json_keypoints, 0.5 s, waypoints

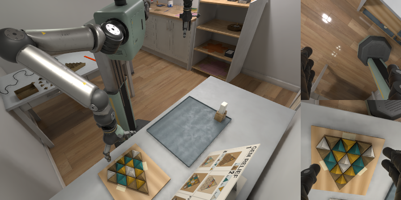R 170 -550 1002, 0 1 -100, 30 96 1, 110, tips 0 -65 145, 23 63 147, 0 63 147, -23 103 129. L 367 422 1194, 0 0 -100, 0 -100 0, 126, tips 0 76 145, 23 -74 147, 0 -74 147, -23 -74 147. Base. Camera 465 -870 1653, -24 69 -68, 96 26 -7
{"right": {"points": [169.5, -550.6, 1122.0, 150.5, -611.8, 1001.6, 189.0, -487.8, 1002.5], "thumb": [0.0, -64.9, 145.1], "index": [23.0, 62.8, 146.7], "middle": [0.0, 62.6, 146.8], "ring": [-23.0, 103.1, 128.7]}, "left": {"points": [367.0, 422.5, 1314.2, 366.9, 349.4, 1194.2, 366.8, 495.5, 1194.1], "thumb": [0.0, 75.7, 144.9], "index": [23.0, -74.0, 146.6], "middle": [0.0, -74.0, 146.6], "ring": [-23.0, -74.0, 146.6]}, "base": [0.0, 0.0, 0.000]}

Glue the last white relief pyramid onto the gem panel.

{"done": true}
